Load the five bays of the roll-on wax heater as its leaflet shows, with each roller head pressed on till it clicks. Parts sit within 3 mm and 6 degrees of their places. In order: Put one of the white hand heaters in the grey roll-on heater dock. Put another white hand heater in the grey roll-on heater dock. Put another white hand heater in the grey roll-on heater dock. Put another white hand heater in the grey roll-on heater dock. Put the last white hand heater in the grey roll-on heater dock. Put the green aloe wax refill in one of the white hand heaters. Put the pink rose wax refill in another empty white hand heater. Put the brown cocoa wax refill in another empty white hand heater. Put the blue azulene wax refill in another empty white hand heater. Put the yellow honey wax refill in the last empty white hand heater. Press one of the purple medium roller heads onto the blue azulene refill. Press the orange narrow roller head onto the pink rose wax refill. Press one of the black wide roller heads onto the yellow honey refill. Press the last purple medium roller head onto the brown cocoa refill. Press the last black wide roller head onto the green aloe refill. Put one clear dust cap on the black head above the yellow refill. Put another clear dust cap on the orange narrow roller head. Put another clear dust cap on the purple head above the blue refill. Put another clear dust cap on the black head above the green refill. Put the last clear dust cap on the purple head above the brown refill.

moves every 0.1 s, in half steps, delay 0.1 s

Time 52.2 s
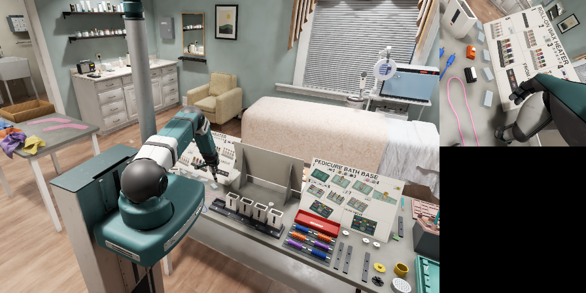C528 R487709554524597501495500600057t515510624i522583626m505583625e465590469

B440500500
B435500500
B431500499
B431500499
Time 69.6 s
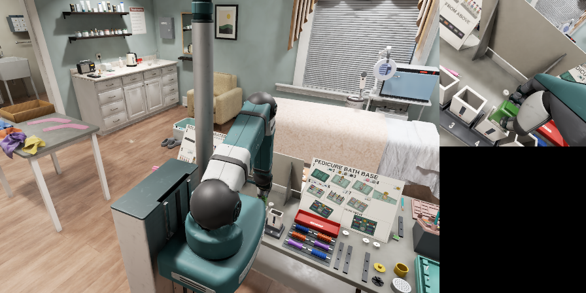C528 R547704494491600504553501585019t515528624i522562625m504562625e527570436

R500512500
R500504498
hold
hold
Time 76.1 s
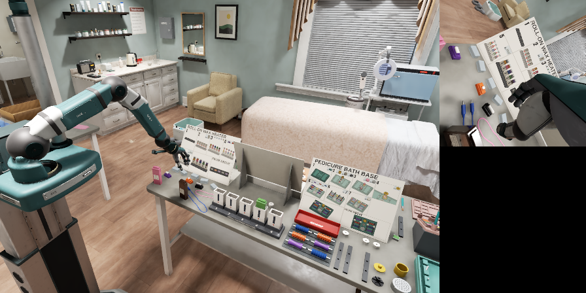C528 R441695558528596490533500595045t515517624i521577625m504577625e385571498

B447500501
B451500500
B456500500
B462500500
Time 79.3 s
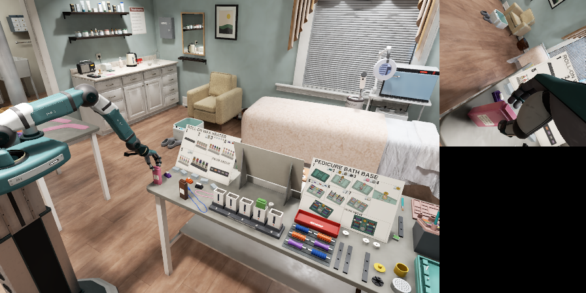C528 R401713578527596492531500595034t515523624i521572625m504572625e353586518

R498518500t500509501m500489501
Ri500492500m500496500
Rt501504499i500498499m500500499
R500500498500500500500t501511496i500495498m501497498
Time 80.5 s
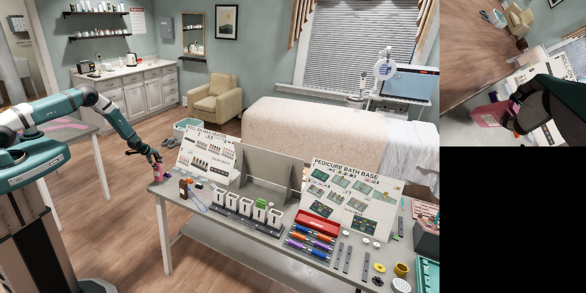C528 R404705580527596491532500595019t515530624i522564625m504564626e353582517

R542408521500502500500
R542410521500502500500
R540416519500502500500
R531434515500502500500
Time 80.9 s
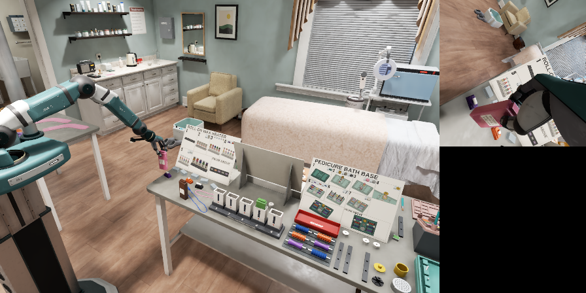C528 R413687585527596491533500594019t515530624i522564625m504564626e353573514

R520458509
R509480503
hold
hold
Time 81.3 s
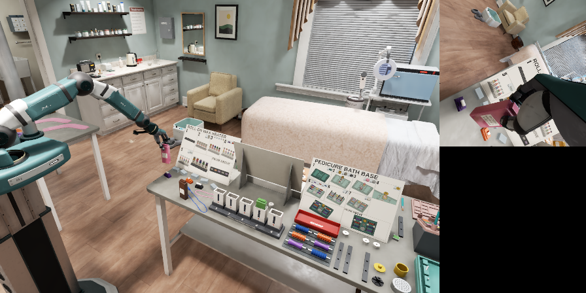C528 R415682586527596491534500594019t515530624i522564625m504564626e353571513

hold
B502500499
R500498500 B510500496
B521500492
B533500488
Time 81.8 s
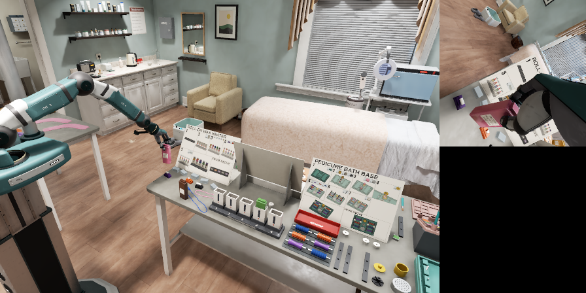C528 R420681584527596490535500594019t515530624i522564625m504564626e357571511

B543499484
B552499480
R502500498t502516495m500493497 B559499478
B565499477
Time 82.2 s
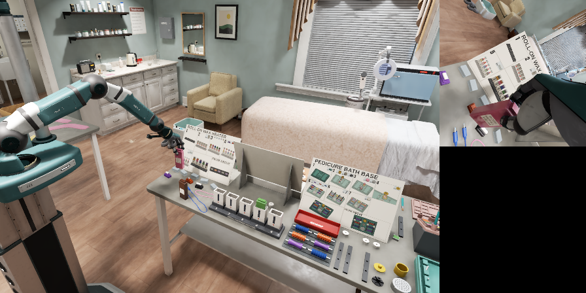C528 R445682567526596489540500592019t515530624i522564625m504564626e378571498

B569498474
B570498473
B569498474
B567498476
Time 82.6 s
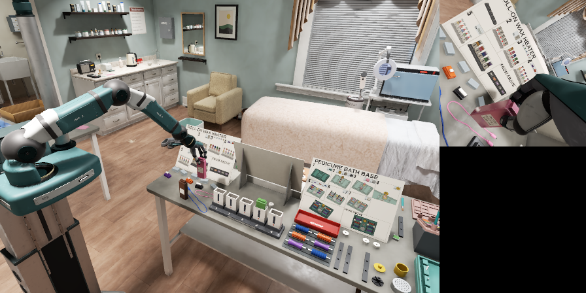C528 R479682542525596487547500588019t516530624i522564625m504564625e407571478

B563499478
B557499481
B548499482
B538499485
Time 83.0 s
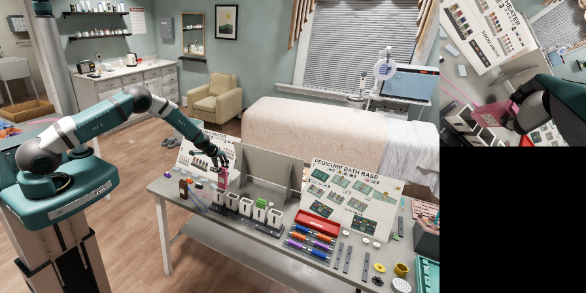C528 R506682519524596485552500585019t516530624i522564625m504564625e429571461

B527500491
R494496503 B517500495
hold
hold
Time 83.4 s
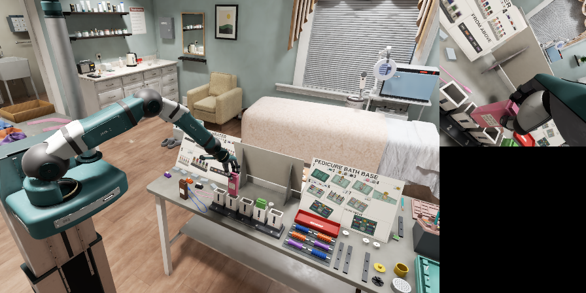C528 R514682512524596485554500584019t516530624i522564625m504564625e436571454

hold
hold
hold
hold
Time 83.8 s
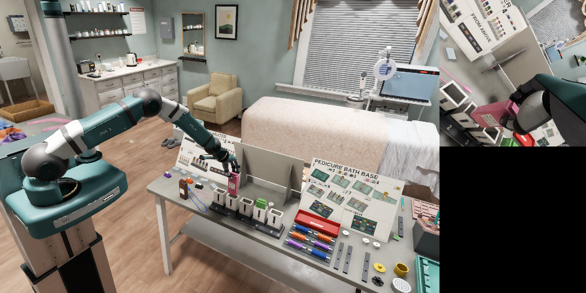C528 R513682512524596485554500584019t516530624i522564625m504564625e436571454

hold
R497508509502498498500
R497516515
R496526513502498498500
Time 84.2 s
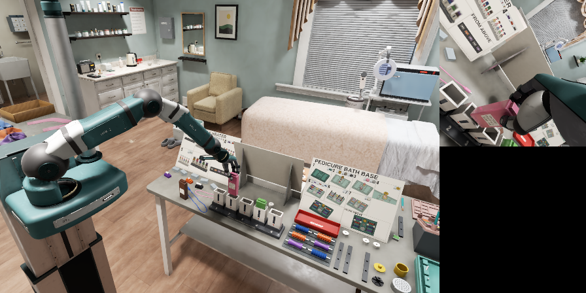C528 R513683514525596486553499585019t516530624i522564625m504564625e436572455

R499530506
R498538500
R500546498
R500552498
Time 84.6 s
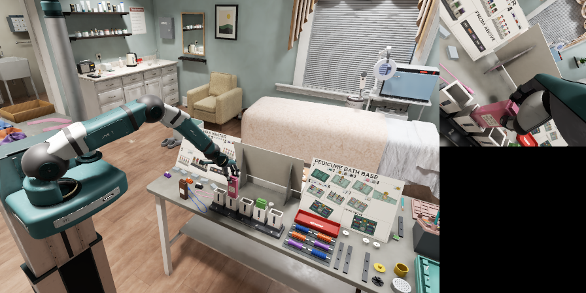C528 R513691514526596486552498585019t516530624i522564625m504564625e437579457

R500556500
R498556500
R498554500
R500542498
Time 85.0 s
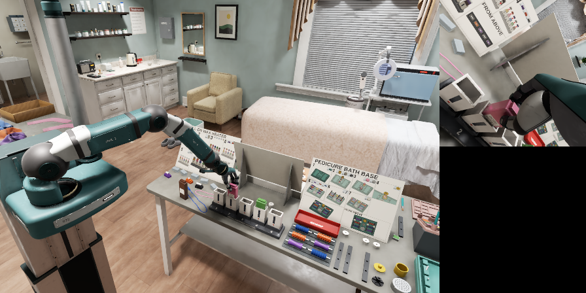C528 R513703515526596486552498585019t516530624i522564625m504564625e439588458

R500530498
R500514500
R498504500
hold
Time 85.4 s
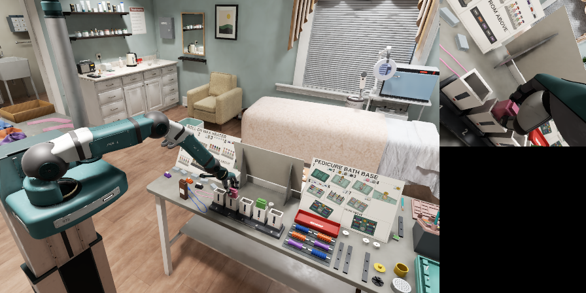C528 R513707514526596486552498585019t516530624i522564625m504564625e439592458

hold
Rt501512496i499491497m500495498
Rt500504499i500497499m500498499
Rt500499500i500501500m500501500
Rt500497500i500504500m500504500
Rt500496500i500505500m500505500
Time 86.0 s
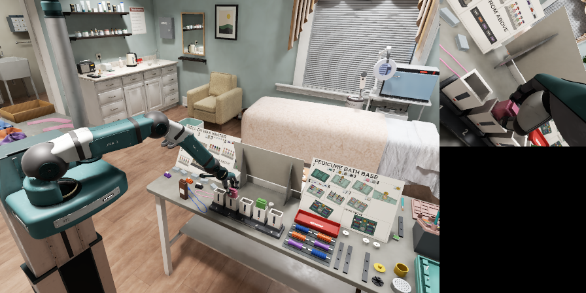C528 R513707514526596486552498585022t516528624i522565625m504565625e439592458

Rt500492500i500508500m500509500
Rt500494500i500506500m500506500
hold
hold
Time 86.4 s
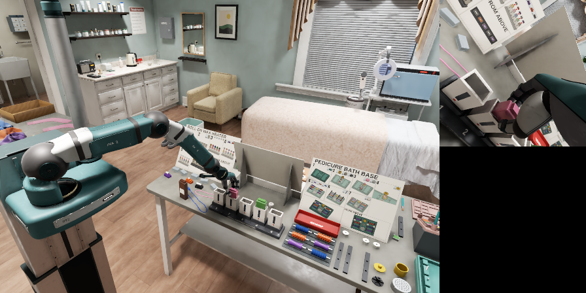C528 R513707514526596486552498585037t515521624i521572625m504573625e439592458

hold
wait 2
R500486500
R496470503t500496500i500504500m500504500
R478458514503502504500
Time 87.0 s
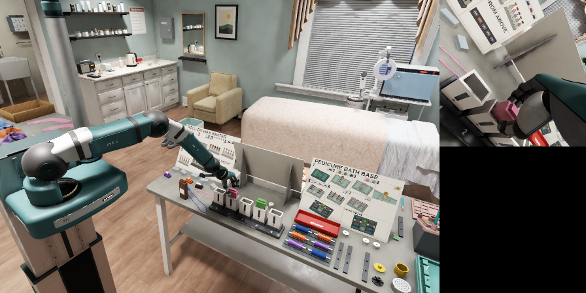C528 R513704515526596486552498585039t515520624i521574625m504574625e439589458

R457460530505504507500
R435472544510504510500
R418488553510506512500
R410496555513506514500
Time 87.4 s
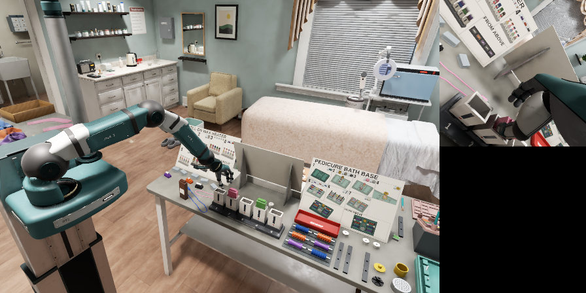C528 R500698523519598492555496583045t515517624i522577625m504577625e434581462

R406498554513506514500
R403498550511506516500
R403498546511506516500
R402496544511506516500
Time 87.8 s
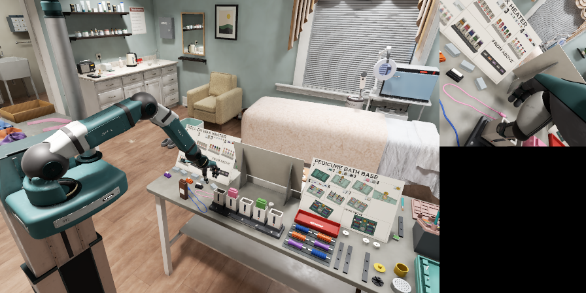C528 R480698533508600499559496580045t515517624i522577625m504577625e426577468

R400498540511506516500
R397498537509508517500
R396502533509508517500
R399512528507506517500
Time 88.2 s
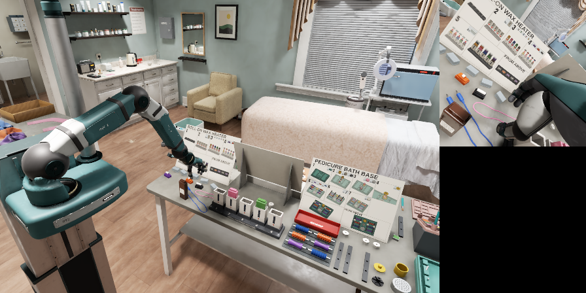C528 R459698540497600506564497577045t515517624i522577625m504577625e418573473

R411524522507506515500
R438532515504504511500
R469532506503502506500
R490520502
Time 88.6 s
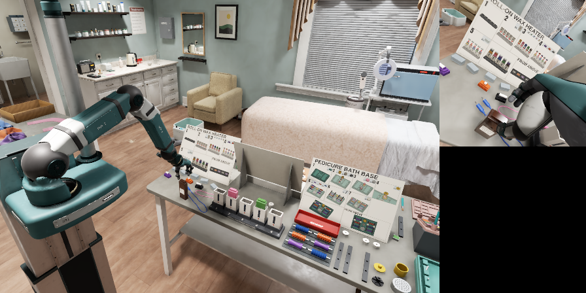C528 R446704543489599509566500575045t515517624i522577625m504577625e413575477

R496508501
hold
hold
R500510500t500503500i500496500m500496500
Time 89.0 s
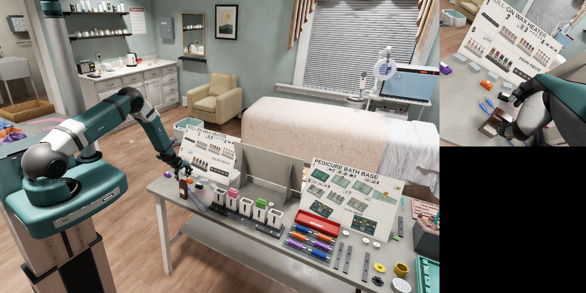C528 R445705543489599510566500575045t515517624i522577625m504577625e413576477

R502522500498498498500t500505500i499497500m500498500
R502534502498496498500t500503500i500497500m500497500
R500538502497496496500t500505500i500497500
R500538500498496498500t500503500i500496500m500495500
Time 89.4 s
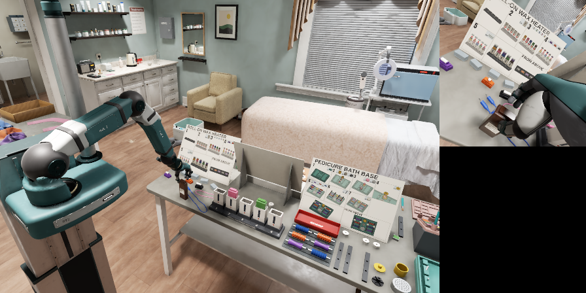C528 R446711544490599508564500576037t515521624i521573625m504574625e414582478

R500530500498496498500t500510500i500488500m500488500
R500516500t500510500i500489500m500488500
Rt500510500i500495500m500494500
Rt500499500i500499500
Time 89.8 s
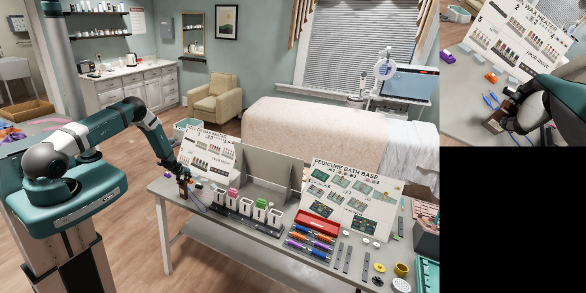C528 R446715544491599507563501578021t515529625i521565626m504564626e414586479

Rt500506498i500494498m500497498
Rt501512496i499489497m501494497
Rt501518494i499488496m501494497
R500496500
R500484500i499488496m500493498
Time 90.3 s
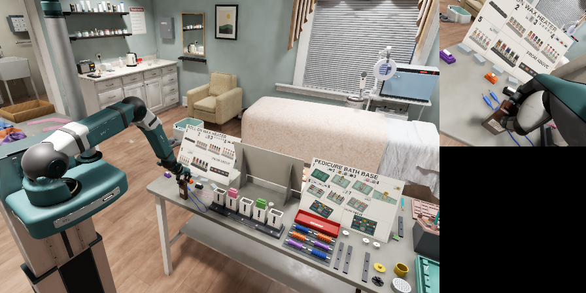C528 R446715544490599507563501578019t515529624i521563625m505563625e414585479

R502466498t502517495
R504442487500502500500
R509424472500504500500
R519430448498508500500
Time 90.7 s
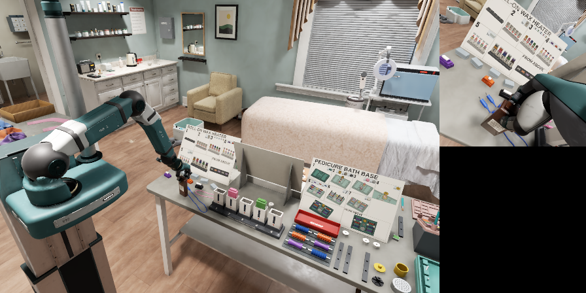C528 R447704541491599507564500577019t515529624i520563625m504563625e414575476

R524452431496510501500
R520484440498508500500
R512506463498506500500
R505510485
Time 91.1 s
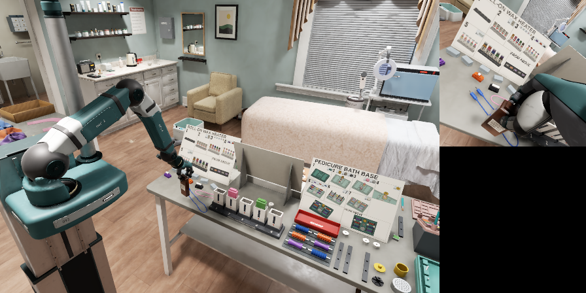C528 R451699530491599507568501573019t516529624i520563625m504563625e417568471

hold
R500500498
R500500498
hold
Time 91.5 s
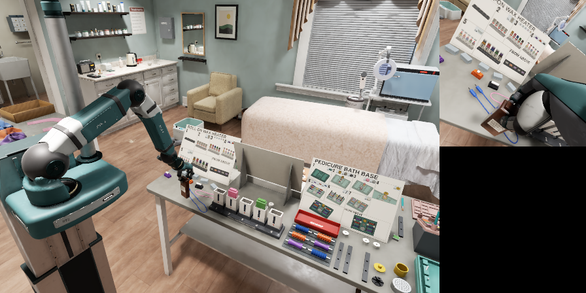C528 R451700529491599506569502573019t516529624i520563625m504563625e417568471

hold
B502500500
B507500501
B514500503
B521500504
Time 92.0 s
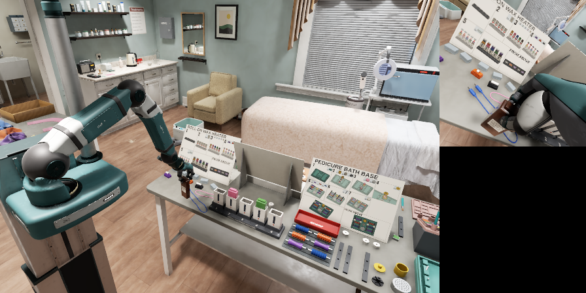C528 R452700528491599506568502573019t516529624i520563625m504563625e419568470

B529500505
B536500507
B543500508
B549500509
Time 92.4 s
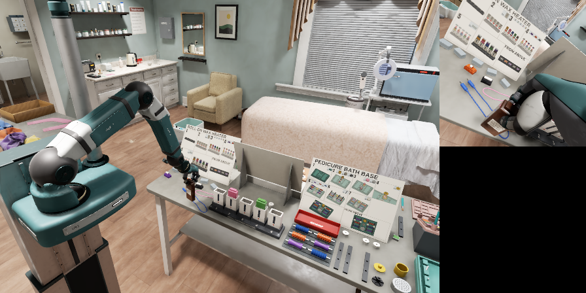C528 R462700521491599506567502574019t516529624i520563625m504563625e429568463

B555501511
B560501513
B564501512
B568501511
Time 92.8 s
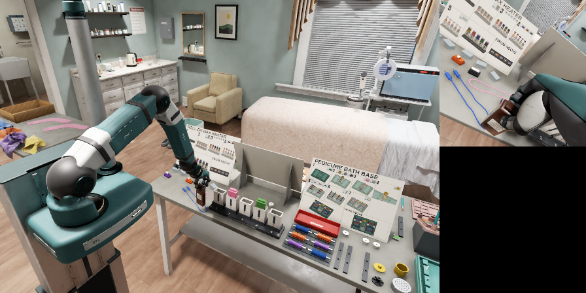C528 R478700511490599506564502576019t516529624i520563625m504563625e448568451

B572501513
B574501513
B575501514
B576501514
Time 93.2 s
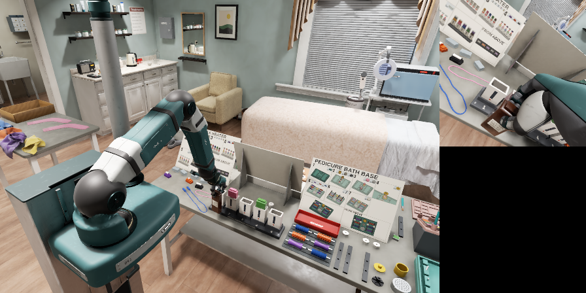C528 R499700497490599506561502579019t516529624i520563625m504563625e471568437

B576501515
B575501514
B573501514
B571501513
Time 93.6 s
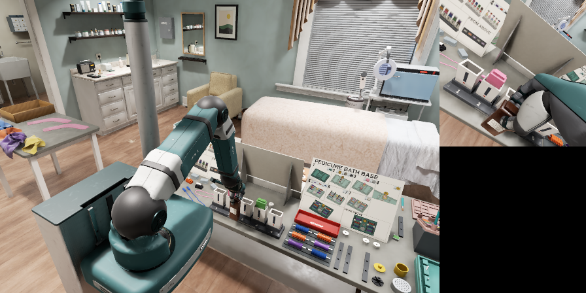C528 R521700485490599505558502581019t516529624i520563625m504563625e495568423

B567501513
Rt500517495i500488496 B563501512
B558501511
B554500509
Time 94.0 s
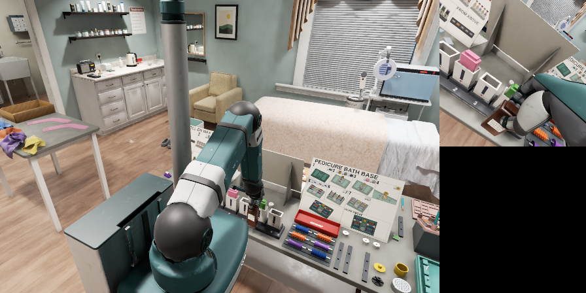C528 R540700475490599505555502583019t515529624i521563625m504563625e516568412

B548500508
B542500508
B535500508
B528500506
